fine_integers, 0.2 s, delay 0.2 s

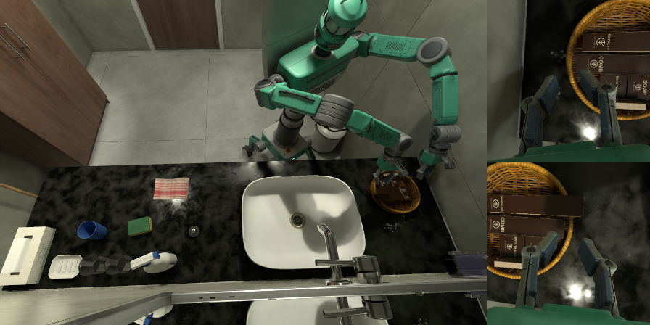R 627 -73 915, 42 -16 -89, -59 -79 -14, 29. L 720 110 913, 43 -18 -88, -29 -95 6, 29. Base. Camera 551 -796 1845, -35 26 -90, 58 82 1
62727,-7278,91511,28743,-10064,7230,2859,71972,10951,91347,29019,-4124,7091,2863,0,0,0

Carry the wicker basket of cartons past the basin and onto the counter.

63146,-7507,90399,28742,-10067,7233,2859,72360,10715,90263,29018,-4124,7089,2863,-3,-12,3
